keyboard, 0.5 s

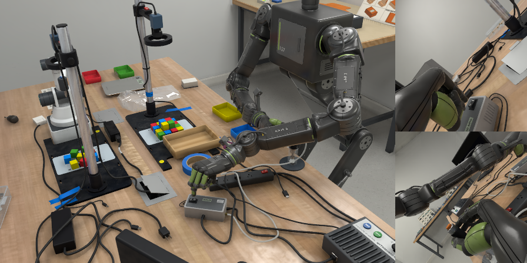R 293 724 1185, 87 2 -49, -49 -7 -87, 20, tips 15 27 125, 21 62 126, 4 61 126, -13 60 122, -28 57 109. L -43 781 951, -40 83 -38, 80 52 30, 0, tips 21 -44 80, 17 -48 124, 6 -44 74, -10 -40 66, -22 -39 60. Base. Camera 846, -2 51 86, 100 5 0

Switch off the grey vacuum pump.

R> z19 thumb 0 -7 0 index 0 10 0 middle 0 12 0 ring 0 13 0 little 1 17 0
